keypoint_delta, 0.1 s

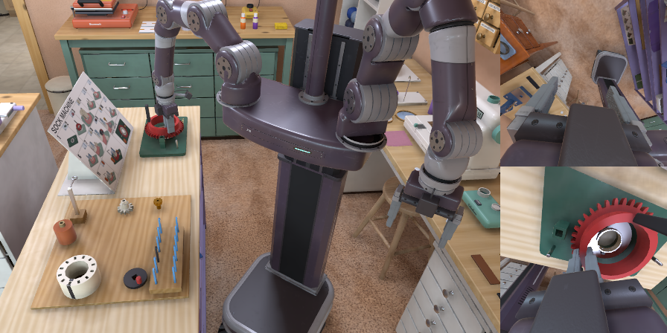R -298 846 1312, 1 100 0, -56 0 83, 11. L 358 583 546, 0 100 0, -85 0 53, 94. Base. Camera 1738, 2 62 79, 100 -3 0

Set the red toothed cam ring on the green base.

R501505500492500510505500491 L500500500500500500500500500 B500500500
